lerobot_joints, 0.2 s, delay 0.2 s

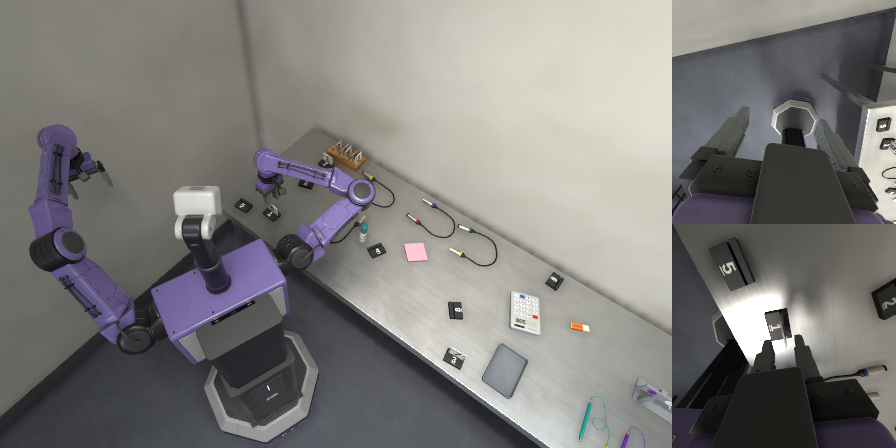R joints 148 79 47 128 -33 -119 69, 378 -309 96, 0 0 -100, 29 -96 0, 30. L joints 147 13 28 60 13 -115 55, 570 216 274, 0 0 -100, 0 -100 0, 94. Torso joints 642. Base. Camera -493 14 1291, 45 -33 -83, -53 -85 5
{"right_j1.pos": 148.2, "right_j2.pos": 79.2, "right_j3.pos": 47.3, "right_j4.pos": 127.9, "right_j5.pos": -33.3, "right_j6.pos": -118.6, "right_j7.pos": 69.2, "right_grip.pos": 32, "left_j1.pos": 146.9, "left_j2.pos": 13.0, "left_j3.pos": 28.0, "left_j4.pos": 59.8, "left_j5.pos": 13.3, "left_j6.pos": -115.3, "left_j7.pos": 54.7, "left_grip.pos": 100, "t1.pos": 642.2, "forward.pos": 0.0, "left.pos": 0.0, "turn_left.pos": 0.0}

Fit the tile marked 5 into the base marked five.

{"right_j1.pos": 144.2, "right_j2.pos": 80.7, "right_j3.pos": 45.0, "right_j4.pos": 130.1, "right_j5.pos": -41.6, "right_j6.pos": -112.6, "right_j7.pos": 66.5, "right_grip.pos": 32, "left_j1.pos": 146.9, "left_j2.pos": 13.0, "left_j3.pos": 28.0, "left_j4.pos": 59.8, "left_j5.pos": 13.3, "left_j6.pos": -115.3, "left_j7.pos": 54.7, "left_grip.pos": 100, "t1.pos": 642.2, "forward.pos": 0.1, "left.pos": 0.0, "turn_left.pos": 0.0}
